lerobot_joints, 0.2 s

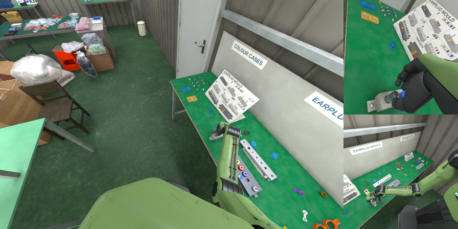R joints 18 -2 73 -54 -3, 591 -134 96, 0 0 -100, 100 5 0, 23, tips 15 28 124, 24 66 125, 6 66 125, -10 41 66. Torso joints 886. Base. Camera 117 28 832, 54 23 -81, 39 -92 0
{"j1.pos": 18.1, "j2.pos": -1.9, "j3.pos": 72.9, "j4.pos": -54.1, "j5.pos": -3.0, "grip.pos": 24, "thumb_x.pos": 14.9, "thumb_y.pos": 27.5, "thumb_z.pos": 124.4, "index_x.pos": 24.1, "index_y.pos": 66.2, "index_z.pos": 125.3, "middle_x.pos": 5.9, "middle_y.pos": 65.9, "middle_z.pos": 125.1, "ring_x.pos": -9.8, "ring_y.pos": 40.6, "ring_z.pos": 66.2, "t1.pos": 886.5, "forward.pos": 0.0, "left.pos": 0.0, "turn_left.pos": 0.0}

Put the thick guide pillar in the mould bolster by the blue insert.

{"j1.pos": 18.9, "j2.pos": -1.8, "j3.pos": 67.7, "j4.pos": -49.6, "j5.pos": -2.9, "grip.pos": 22, "thumb_x.pos": 14.9, "thumb_y.pos": 30.1, "thumb_z.pos": 124.4, "index_x.pos": 24.2, "index_y.pos": 64.2, "index_z.pos": 125.3, "middle_x.pos": 5.9, "middle_y.pos": 63.9, "middle_z.pos": 125.2, "ring_x.pos": -9.8, "ring_y.pos": 40.6, "ring_z.pos": 66.3, "t1.pos": 886.5, "forward.pos": 0.0, "left.pos": 0.0, "turn_left.pos": 0.0}
